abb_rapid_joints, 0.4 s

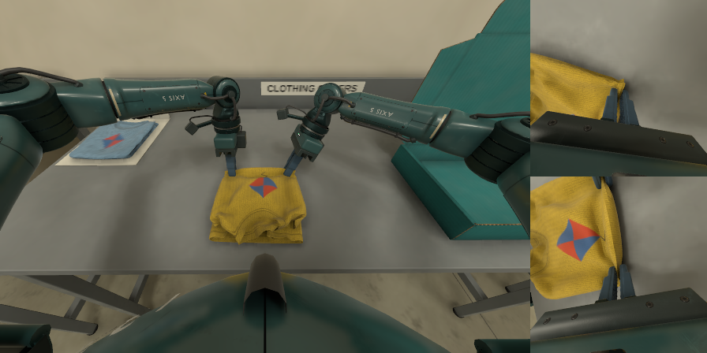R joints 87 31 -89 82 -69 77 -40, 492 -65 22, -18 40 -90, 98 2 -18, 7. L joints 99 21 -104 77 -71 88 -37, 495 94 19, -19 0 -98, 98 0 -19, 7. Torso joints 290. Base. Head 0 45. Camera 110 0 380, 71 0 -71, 0 -100 0
T_ROB_R: MoveAbsJ [87.5,30.9,-89.2,82.3,-68.5,77.4,-40.4], vmax, fine, tool0;
T_ROB_R: g_MoveTo 6.9;
T_ROB_L: MoveAbsJ [98.6,21.2,-104.0,76.7,-70.6,87.8,-37.1], vmax, fine, tool0;
T_ROB_L: g_MoveTo 6.7;
Set_torso [289.9];
Set_base [0.0,0.0,0.0];
Set_head [0.0,45.1];

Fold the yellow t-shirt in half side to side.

T_ROB_R: MoveAbsJ [88.4,31.1,-88.9,82.9,-68.2,78.2,-39.5], vmax, fine, tool0;
T_ROB_R: g_MoveTo 5.2;
T_ROB_L: MoveAbsJ [99.9,21.9,-103.4,78.1,-70.3,88.6,-36.2], vmax, fine, tool0;
T_ROB_L: g_MoveTo 5.7;
Set_base [-0.1,-0.1,0.0];
